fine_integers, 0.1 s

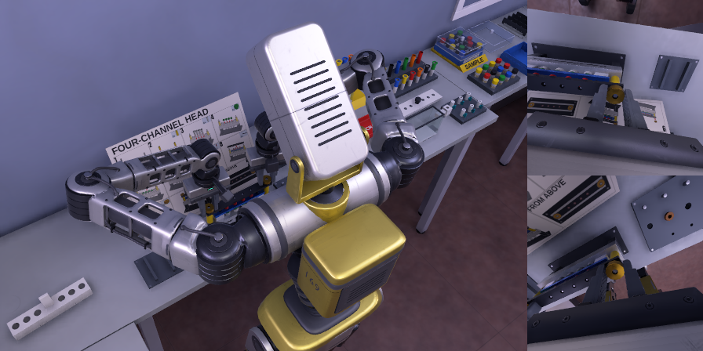R 350 -85 153, 0 0 -100, -23 -97 0, 26. L 346 103 153, 0 0 -100, 8 100 0, 25. Base. Camera -383 428 1216, 54 -37 -76, -53 -84 3
35043,-8490,15262,31198,-3695,-18,2636,34563,10293,15270,-1257,-31378,-42,2491,0,0,0

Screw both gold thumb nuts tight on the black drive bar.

35057,-8521,15289,29282,-11390,-17,0,34542,10318,15297,-9207,-30031,-45,0,9,0,0
